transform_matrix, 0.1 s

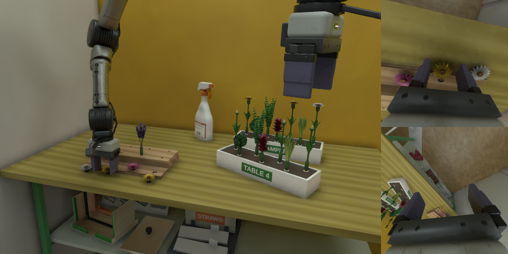R 605 57 387, 0 0 -100, 0 -100 0, 94. L -69 127 27, 0 0 -100, -93 -37 0, 56. Base. Camera 753 -421 454, -60 74 -28, 78 63 1
right matrix: 1.000 0.000 0.000 0.605 0.000 -1.000 0.000 0.057 0.000 0.000 -1.000 0.387; gripper: 0.094
left matrix: 0.371 -0.928 0.001 -0.069 -0.928 -0.371 0.000 0.127 0.000 -0.001 -1.000 0.027; gripper: 0.056
base: 0.000 0.000 0.000

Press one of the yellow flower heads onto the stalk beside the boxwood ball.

right matrix: 1.000 0.000 0.000 0.605 0.000 -1.000 0.001 0.057 0.000 -0.001 -1.000 0.387
left matrix: 0.371 -0.928 0.001 -0.069 -0.928 -0.371 0.000 0.127 0.001 -0.001 -1.000 0.019; gripper: 0.055
